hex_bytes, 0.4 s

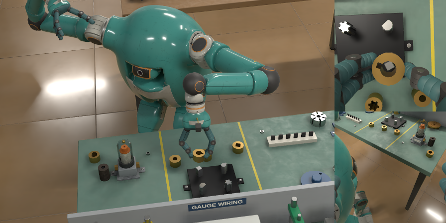R -411 1058 1862, 60 49 -64, -71 -4 -70, 126, tips 0 -75 146, 12 74 147, -12 74 147. L 28 1239 1328, 2 94 -33, -100 1 -2, 30, tips 0 23 145, 12 -24 146, -12 -24 146. Base. Camera 1360, -4 62 78, 100 6 0

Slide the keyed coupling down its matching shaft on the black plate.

8008008008008008000008008008008008008008008008007436467A3A587F815AE1980081080E80080D7FF800800800800800800
